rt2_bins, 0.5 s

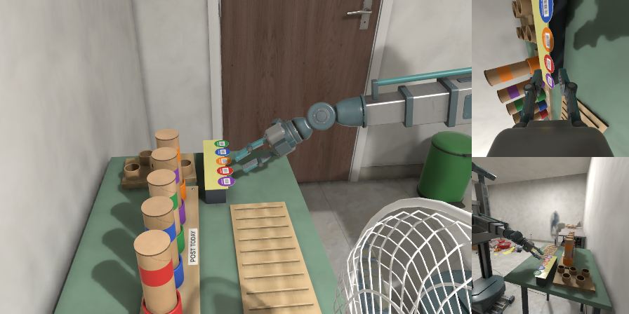R 822 -123 76, 85 0 -53, -53 0 -85, 30. Base. Camera 923 722 599, -8 -85 -51, -100 9 0

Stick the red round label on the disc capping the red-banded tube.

0 149 128 115 128 128 128 174 128 128 128
